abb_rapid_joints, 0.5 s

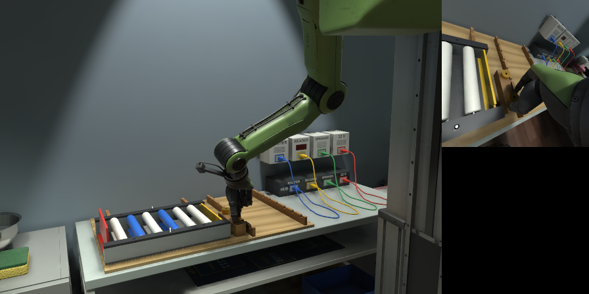R joints -30 31 95 -87 132, 156 -446 60, 1 0 -100, -52 -85 0, 11, tips 15 28 124, 16 66 125, 6 43 74, -10 40 66. Torso joints 925. Base. Camera 438 504 437, -24 -95 -18, -97 25 -3
MoveAbsJ [-29.9,31.3,95.0,-87.4,132.1], vmax, fine, tool0;
g_MoveTo 11.4;
Set_thumb [15.4,28.3,124.2];
Set_index [15.7,66.2,125.4];
Set_middle [5.8,43.2,73.8];
Set_ring [-9.8,40.1,65.9];
Set_torso [924.8];
Set_base [0.0,0.0,0.0];

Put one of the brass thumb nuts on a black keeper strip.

MoveAbsJ [-33.9,34.7,102.6,-86.1,125.3], vmax, fine, tool0;
g_MoveTo 0.0;
Set_thumb [16.4,39.3,121.4];
Set_index [16.4,53.8,122.0];
Set_middle [6.3,43.3,68.8];
Set_ring [-9.8,40.1,60.8];
